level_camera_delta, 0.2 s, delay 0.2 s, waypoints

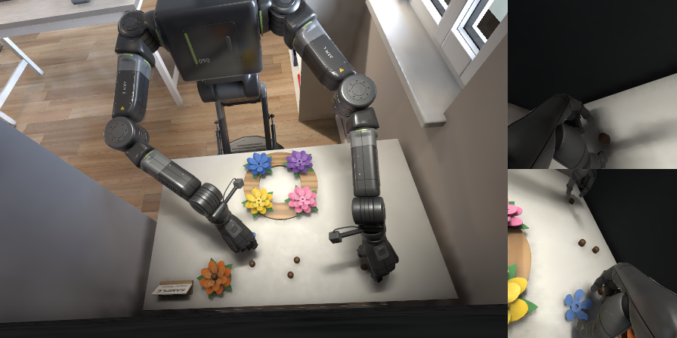R -125 823 200, -1 100 0, 70 0 -71, 32, tips 15 15 124, 15 79 126, 6 43 75, -10 40 66, -21 39 60. L 238 824 113, 0 100 1, -39 -1 92, 33, tips 15 -14 124, 15 -79 126, 7 -44 74, -10 -40 66, -21 -39 59. Base. Camera 868, -10 87 49, 99 12 0

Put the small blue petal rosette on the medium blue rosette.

R499515500500500500502t500500500i500500500m500500499r500500500l500500500 L501500500500501500500t500500500i500500500m500501499r500499499l500500499 B500500500
